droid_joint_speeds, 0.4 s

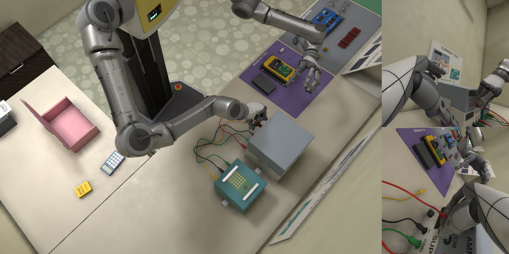R joints 50 45 -82 107 25 -36 8, 607 -59 115, 43 -7 -90, 17 99 0, 0, tips 18 40 122, 19 63 123, 7 49 67, -11 47 60. L joints 27 19 5 61 117 -76 -50, 651 156 167, -10 -95 -30, -68 29 -67, 104, tips 9 10 133, 25 -112 135, 6 -113 135, -11 -113 131. Torso joints 864. Camera 758 -590 1234, -30 30 -91, 81 59 -7

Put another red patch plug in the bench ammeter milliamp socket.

[0.00, 0.00, 0.00, -0.01, 0.00, 0.01, 0.00, 1.00, 0.005, 0.025, -0.014, 0.007, -0.025, -0.015, 0.000, 0.000, 0.000, 0.000, 0.000, 0.000, 0.00, 0.00, 0.00, 0.00, 0.00, 0.00, 0.00, 0.00, 0.000, 0.000, 0.000, 0.000, 0.000, 0.000, 0.000, 0.000, 0.000, 0.000, 0.000, 0.000, 0.000]
